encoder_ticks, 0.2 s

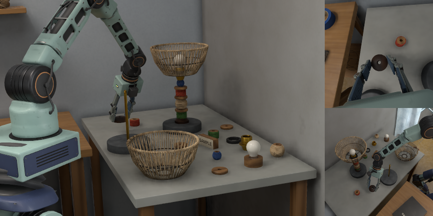R joints -4 45 2 93 43 37 -99, 613 178 822, 17 46 -87, 94 -34 0, 57. Torso joints 295. Base. Camera -962 -1171 1350, 79 57 -24, 58 -81 -4
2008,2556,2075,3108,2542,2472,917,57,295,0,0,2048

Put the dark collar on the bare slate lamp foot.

2007,2498,2061,3102,2503,2545,952,47,295,0,0,2048
